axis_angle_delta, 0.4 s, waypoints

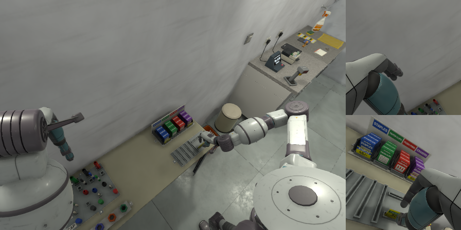R 538 -272 57, 8 0 -100, 98 -16 8, 6, tips 21 39 154, 23 78 155, 9 54 93. L 681 423 686, 0 0 -100, -100 0 0, 119, tips 21 14 152, 30 -130 154, 6 -130 154. Base. Camera 280 344 1197, 41 -42 -81, -63 -77 8

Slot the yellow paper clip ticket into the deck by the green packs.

right position: 0.0 0.0 -1.3; rotation: 0.21 -0.98 0.08 0.1; gripper: 0.6; thumb: 0.0 0.0 0.0; index: 0.0 0.0 0.0; middle: 0.0 0.0 -0.1
left position: 0.0 0.0 0.0; rotation: 0.88 0.47 0.08 0.2
base: 0.0 0.0 0.0
